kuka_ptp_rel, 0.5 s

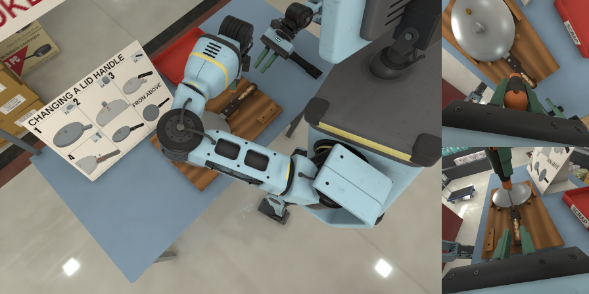R joints 67 62 -67 129 -88 37 -29, 377 -98 127, 15 83 -53, 98 -18 1, 20. L joints 116 22 -92 107 -80 89 111, 401 43 193, -1 0 -100, 42 -91 -1, 33. Torso joints 478. Base. Camera 147 487 952, 20 -29 -94, -83 -56 0

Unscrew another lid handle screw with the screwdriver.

R: PTP_REL {A1 -0.04, A2 0.03, A3 -0.04, A4 0.09, A5 -0.12, A6 -0.05, A7 0.10}
L: PTP_REL {A1 2.52, A2 0.14, A3 -1.98, A4 0.62, A5 1.67, A6 -1.77, A7 44.81}
L: GRIP(0.5)
